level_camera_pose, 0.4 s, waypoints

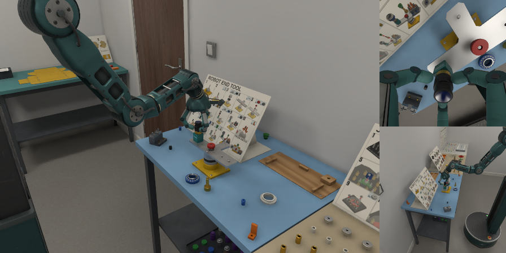R 27 538 1079, 0 100 0, -56 0 -83, 34, tips 0 -27 136, 21 12 136, -22 13 136. Base. Camera 1529, -1 44 90, 100 2 0
R507635520500600500444500417034t500500500i500500500m500500500 B500500500

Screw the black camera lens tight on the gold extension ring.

R507635519500600500484500401035i501500500
